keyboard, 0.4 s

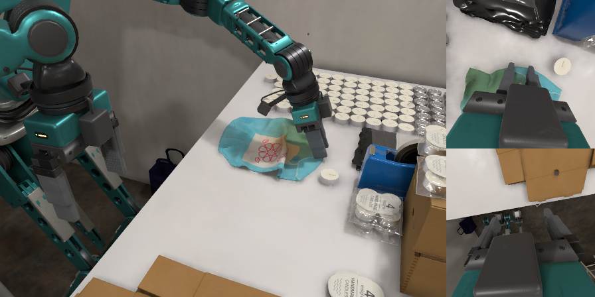R -172 351 413, 8 100 -4, -37 0 -93, 94. L 218 509 732, 37 92 -11, -28 0 -96, 28. Camera 527, 0 57 82, 100 -1 0

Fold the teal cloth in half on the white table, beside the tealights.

L> a7 r39 w3 j1 x1
